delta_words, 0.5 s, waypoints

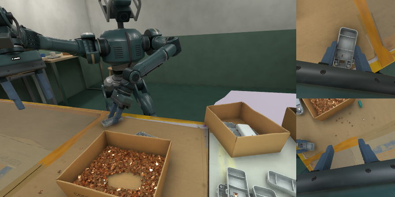R -315 147 353, 24 96 -15, -54 0 -84, 58. L -180 343 549, -46 84 -31, -57 -1 82, 40. Camera 362, -3 42 91, 100 7 0

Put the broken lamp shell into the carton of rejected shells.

R tipaway 0 L right 67 up 83 near 15 ccw 16 tipright 1 close 10
